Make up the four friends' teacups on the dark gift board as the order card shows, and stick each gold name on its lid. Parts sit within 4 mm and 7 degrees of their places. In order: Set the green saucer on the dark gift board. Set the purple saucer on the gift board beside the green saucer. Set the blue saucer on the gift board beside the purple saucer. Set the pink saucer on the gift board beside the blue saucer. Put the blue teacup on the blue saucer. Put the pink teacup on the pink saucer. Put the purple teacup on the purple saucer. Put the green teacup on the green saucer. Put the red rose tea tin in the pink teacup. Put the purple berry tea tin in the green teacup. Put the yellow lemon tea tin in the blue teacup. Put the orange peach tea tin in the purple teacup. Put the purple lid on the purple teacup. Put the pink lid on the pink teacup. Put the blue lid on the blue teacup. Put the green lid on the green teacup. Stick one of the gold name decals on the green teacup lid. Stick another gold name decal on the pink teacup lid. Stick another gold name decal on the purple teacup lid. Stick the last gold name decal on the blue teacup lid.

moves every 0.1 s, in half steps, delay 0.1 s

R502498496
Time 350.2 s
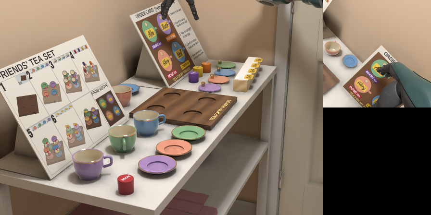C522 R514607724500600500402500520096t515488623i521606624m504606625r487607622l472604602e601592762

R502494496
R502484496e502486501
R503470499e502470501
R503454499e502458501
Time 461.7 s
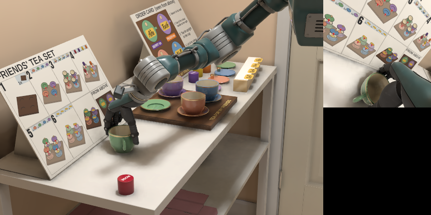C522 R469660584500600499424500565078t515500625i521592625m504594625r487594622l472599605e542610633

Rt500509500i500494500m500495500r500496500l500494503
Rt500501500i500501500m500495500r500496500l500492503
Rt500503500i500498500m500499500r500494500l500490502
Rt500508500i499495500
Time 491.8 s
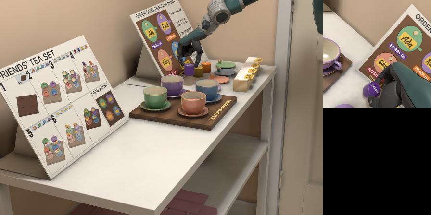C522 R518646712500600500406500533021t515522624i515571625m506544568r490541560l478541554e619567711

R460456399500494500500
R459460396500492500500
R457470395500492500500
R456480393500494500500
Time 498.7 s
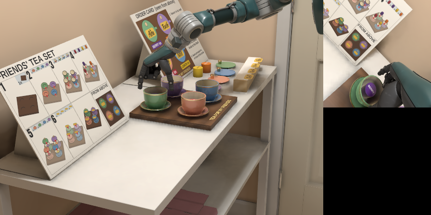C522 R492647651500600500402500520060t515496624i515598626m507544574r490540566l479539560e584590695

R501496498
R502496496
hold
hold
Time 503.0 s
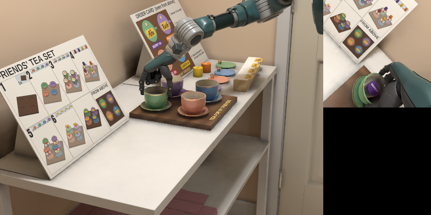C522 R492652651500600500402500520048t515504625i515591625m507544567r490541559l479541554e585593694

R501496498t500499500i500501500
R501494498t500498500i500501500
Rt500498500i500502500
R502496496t500497500i500502500
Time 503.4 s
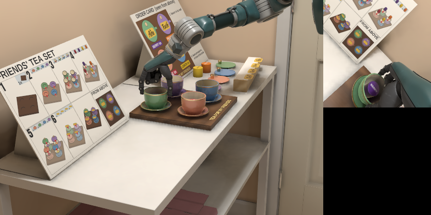C522 R492652651500600500402500520051t515502625i515593625m507544567r490541559l479541554e585592694

R502496496t500494500i500505500m500500501r500500501l500500501
R501490498t500492500i500506500m500500504r500500502
R502484501i500505500m500500505l500500503
R502476501m500500505r500500502
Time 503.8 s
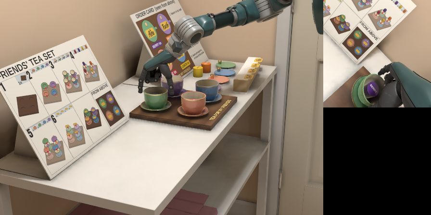C522 R492650651500600500402500520063t515494625i515600625m507544570r491541561l478541555e585592694

R502472501r499500502
R500472500m500500502l500500502e497484507
R500478500r500500502e495484507
Rr500500502
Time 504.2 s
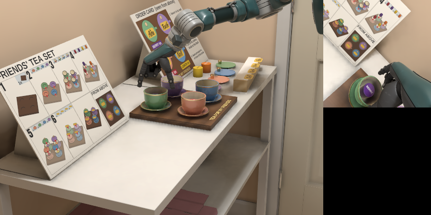C522 R492645651500600500402500520064t515494625i515601625m507544574r490541563l478541558e584589695

Rr500500502l500499501
hold
Rr500499501
Rr500499501l501499501
R503496503t500505500i500494500
R508492512500502500500t500510500i500488500
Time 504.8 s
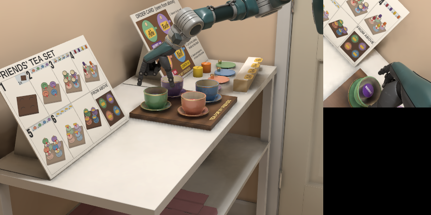C522 R492645651500600500402500520061t515495625i515599625m507544574r490540566l479539560e584589696

R517492533t500510500i500488500
R526494558500504500500t500509500i500489500
R533498583502506501500t500510500i500495500
R539498594500508500500i500495500
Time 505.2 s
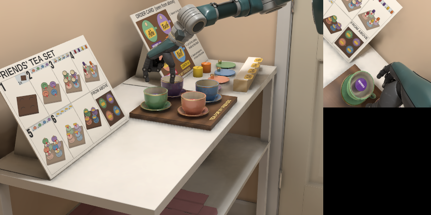C522 R496644662500600500403500522041t515508625i515584625m507544574r490540566l479539560e591585700

R543498600500506500500t500502500i500497500
R544498603500506500500t500502500
R543498605500506500500i500496500l500500499e562456528
R543498605500508500500t500499500i500499500l501500500e555456523
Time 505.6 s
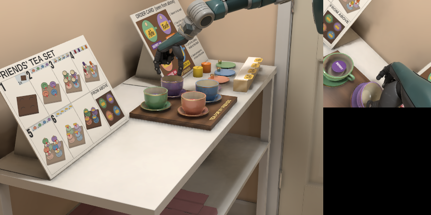C522 R505644683500600500404500527035t515512625i515581625m507544574r490540566l479539559e605578707

R543500605500508500500t500500499i500498500l501500500e553456520
R544504603502506501500t500501500i500501500l500500501
R544506603502506501500t500501500
R542510602500506500500
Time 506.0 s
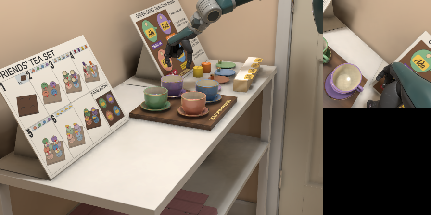C522 R513645705500600500405500531034t515512625i515580625m507544574r490540566l479539560e615570710

R542512602500508500500
R542514602500508500500
R543516600500508500500
R542514602500506500500
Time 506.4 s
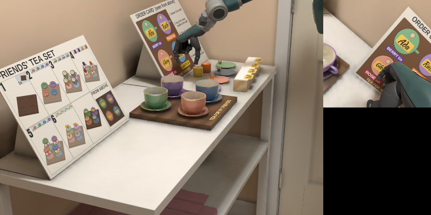C522 R521648726500600499407500536035t515512625i515580625m507544574r490540566l479539560e620566711

R542514597502506501500
R539512590502506501500
R532510569
R520506545500504500500
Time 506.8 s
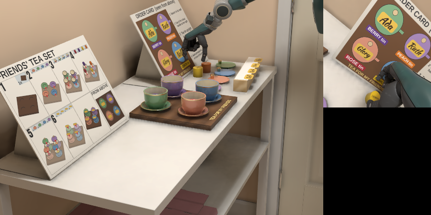C522 R529651744500600500408500540035t515512625i515580625m507544574r490540566l479539560e621565711

R511502522
R506500507
R503498499
hold
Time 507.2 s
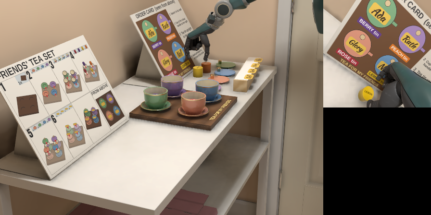C522 R530651748500600500409500541035t515512625i515580625m507544574r490540566l479539560e621566711

hold
hold
hold
R500498494
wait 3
R503508497501502498500
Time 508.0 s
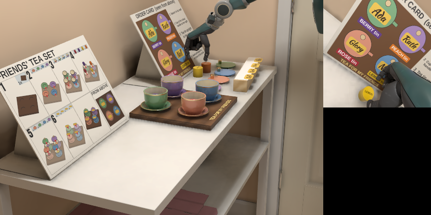C522 R530652747500600500409500541035t515512625i515580625m507544574r490540566l479539560e621566711

R506518496501504498500
R508532497500506500500
R510540498502506501500
R507536499
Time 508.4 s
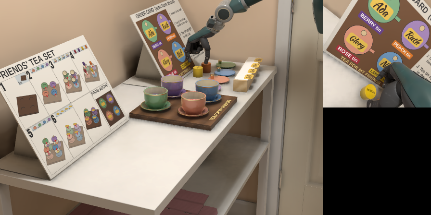C522 R531657748500600500410500544035t515512625i515580625m507544574r490540566l479539560e620568710

R503524497500502500500
R502512496
hold
R502498496
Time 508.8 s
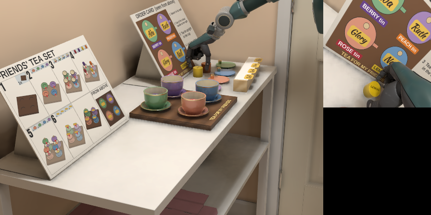C522 R531661748500600500411500545035t515513625i515580625m507544574r490540566l479539560e619570710

Rt500503500i500497500
Rt500508500i500491500
Rt500512500i500488500
Rt500511500i500488500
Rt500510500i500494500
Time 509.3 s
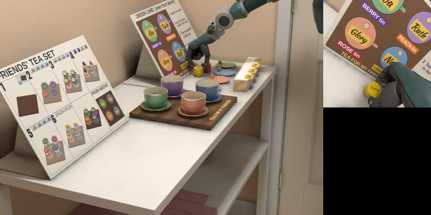C522 R531661748500600500411500545021t515521625i515571626m507544574r490540566l479539560e619570710

Rt501502499i501496499l500500499
Rt501504498i501494498m500500497r500500497l501500497
hold
Rm500500497r500500497l501500497
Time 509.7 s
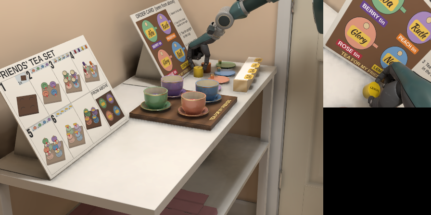C522 R531661748500600500411500545021t515520624i515570625m507544571r490540563l479539557e619570710

Ri500496499m500500497r500500497
hold
Rm500500497r500501498l500501498
R502490496
R502480496
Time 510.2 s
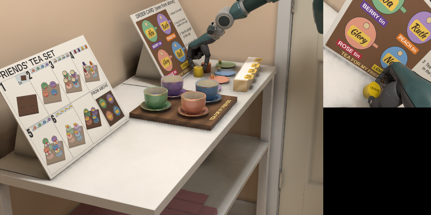C522 R531661748500600500410500545021t515521624i515570625m507544568r490540561l479540555e619570710

R501462492
R501444481
R502438458502498501500
R503448430502496501500
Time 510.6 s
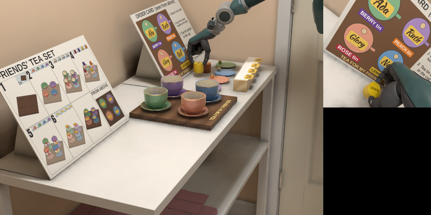C522 R531653746500600500411500545021t515521624i515570625m507544567r490541560l479540554e623564711

R505464405500496500500
R504474391498496499500
R505480388498494499500
R504482387500494500500
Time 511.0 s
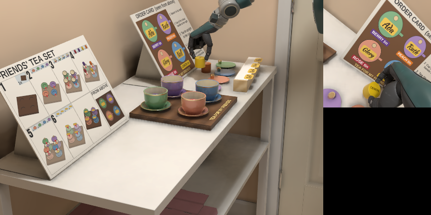C522 R532646727500600500409500542021t515521624i515570625m507544567r490541560l479540554e628559711

R505480388500494500500
R504480385
R505480388500496500500
R506482386500494500500t499505499i501495499
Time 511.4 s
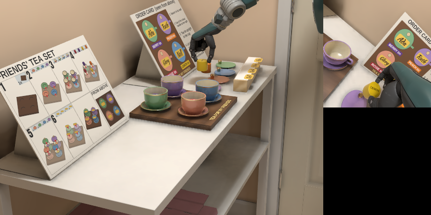C522 R533642702500600500408500538021t515521624i515570625m507544567r490541560l479540554e629558711

R506482386500494500500
R504484385498494499500e480520501
R504488391498494499500e472524499
R505492400500494500500
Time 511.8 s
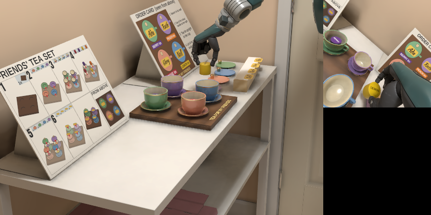C522 R534639683500600500406500535021t514521624i515570625m507544567r490541560l479540554e625562711

R505496420500496500500
R503498445
R501500470
R502500486
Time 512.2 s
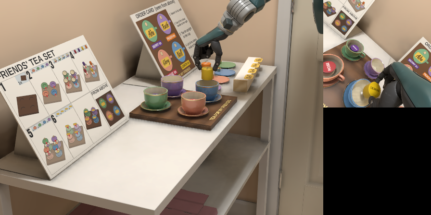C522 R534638669500600500406500533021t514521624i515570625m507544567r490541560l479540554e621568710

hold
hold
hold
Rt501505500
hold
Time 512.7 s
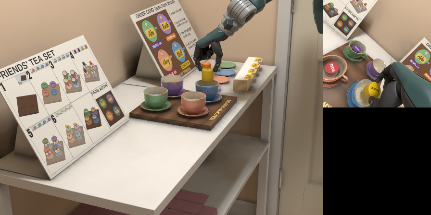C522 R534638668500600500406500533021t514520624i515570625m507544567r490541560l479540554e621568710

R502500501
hold
hold
hold
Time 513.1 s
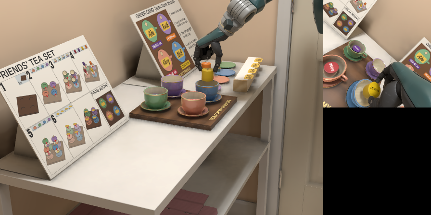C522 R534638668500600500406500533021t514520625i515570625m507544567r490541560l479540554e621568710

R502508496
R500518496
R499532497
R499542497
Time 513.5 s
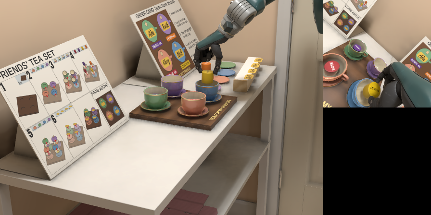C522 R534642668500600500406500533021t514520625i515570625m507544567r490541560l479540554e620570710

R502542496
R502536496
R501526498
R501520498t501504500i500497500
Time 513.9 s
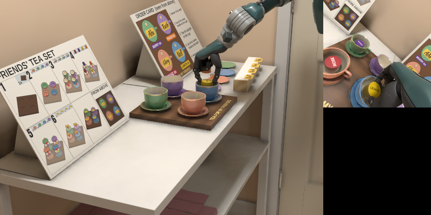C522 R534650668500600500406500533021t514520625i515570625m507544567r490541560l479540554e619573709

Rt500501500i500499500
Rt500499500i500501500
Rt500498500
Rt500498500i500502500
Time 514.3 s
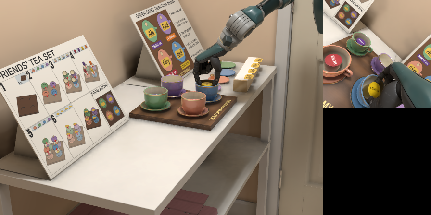C522 R534651668500600500406500533023t515519625i515571625m507544567r490541560l479540554e619574709

Rt500498500
Rt500498500i500502500
Rt500497500i500503500
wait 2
Rt500496500i500504500
R503498497
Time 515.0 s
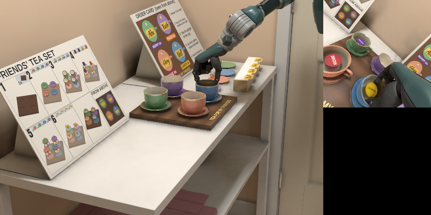C522 R534651668500600500406500533024t515519624i515571625m507544567r490541560l479540554e619574709

hold
Rt500495500
Ri500504501
R502498496t500494500
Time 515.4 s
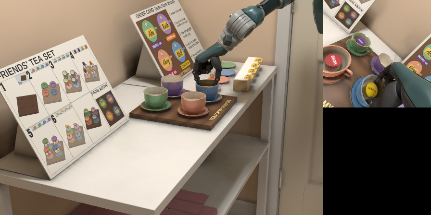C522 R534651668500600500406500533024t515519624i515572625m507544567r490541560l479540554e619574709

Rt500501500i499501501m499500507r500499506l500499505
R501498498i499500500
R501498498t501505499i500496499m500500503r500500502l500500502
Rt501506499i501495499m500500498r500501498l500501498
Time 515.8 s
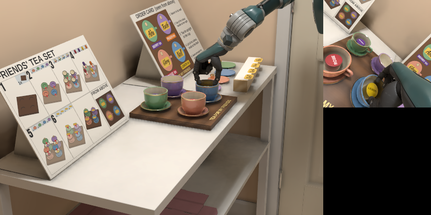C522 R534650668500600500406500533020t515522624i515571625m506544572r490540565l478539558e619574709

Rm500500497r500500497l501500497
Rt500497501i500502501m500500499r500500499l501500500
Rt500497501i500502501m500500504r500500503l500499503
Rt500502500i500497500m500500502r500500502l500500502
Rt500501500i500499500m500500503r500500502l500500502
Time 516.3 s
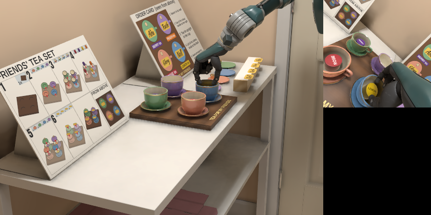C522 R534650668500600500406500533020t515522624i516571626m506543573r490540565l479539558e619574709

R502494496t500504500i500496499m500500501l501500500
R502488496t499499500i499501500l500500501
R502488496
Rt500499500
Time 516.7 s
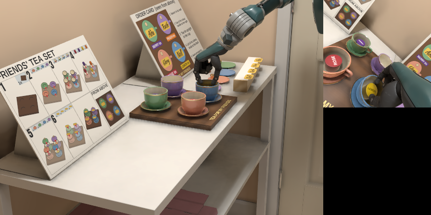C522 R534649668500600500406500533016t515525624i515569625m506543574r490540566l479539559e619573709

hold
hold
Rt500495500i500505500
R501498498t500490500i500510500
Rt500485500i500515500
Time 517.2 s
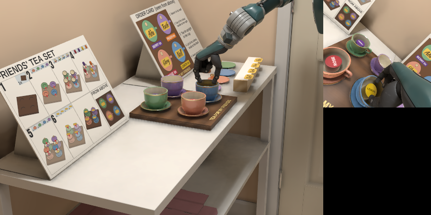C522 R534649668500600500406500533024t515520624i515574625m506543574r490540566l478539560e619573709

Rt500483500i500517500
Rt500479500i500521500
Rt500474499i500526498
Rt501476498i500525497
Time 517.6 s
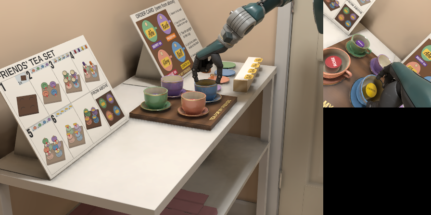C522 R534649668500600500406500533057t515498624i515596625m506543574r490540566l478539560e620573709

Rt500495499i500505499
Rt500504501i500495501
R503496497t500507501i500492502
hold
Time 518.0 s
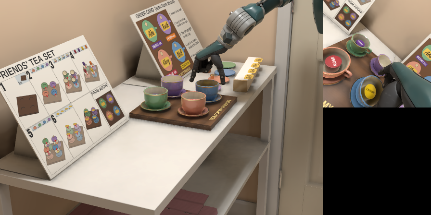C522 R534649668500600500406500533060t515494624i515596627m506543574r490540566l478539560e620573709

R502496496
R502496496
R502494496
R502494496
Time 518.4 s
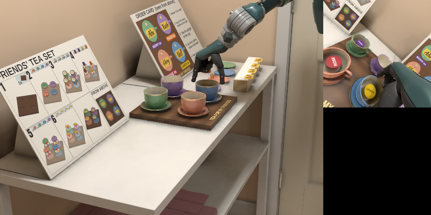C522 R534648668500600500406500533058t515496624i515594627m506543574r490540566l478539560e620573709

R502494496
hold
hold
R503498499
R503496497
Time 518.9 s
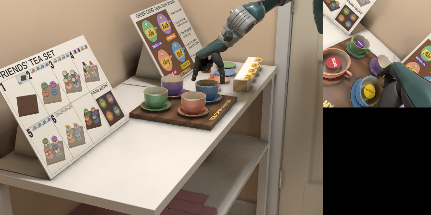C522 R534647668500600500406500533058t515496624i515594627m506543574r490540566l478539560e620572709

R502496496t500497500i500507498
hold
hold
hold
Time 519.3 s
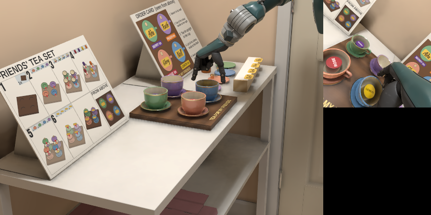C522 R534647668500600500406500533062t515493624i515596627m506543574r490540566l478539560e620572709

R501502498
R501508498
R503514497
R503520497
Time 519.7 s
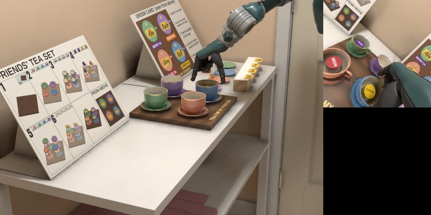C522 R534648668500600500406500533062t515493624i515596627m506543574r490540566l478539560e620573709

R501522498
R501522498
R501516498
hold
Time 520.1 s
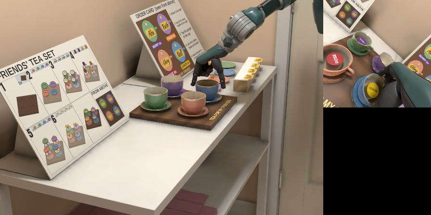C522 R534653668500600500406500533062t515493624i515597626m506543574r490540566l478539560e619575708

hold
Rt500502500i500506498
Rt500508500i500505498
Rt500513500
Rt500512500
Rt500500501i500501500
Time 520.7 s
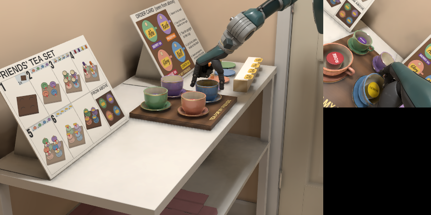C522 R534653668500600500406500533052t515504624i515598626m506543574r490540566l478539560e619575708

Rt500500501i500497501m500500498r500500498l500500498
Rm500500497r500500497l501500497
Rt500504500i500496501m500500497
Rm500500497r500500497l501501497
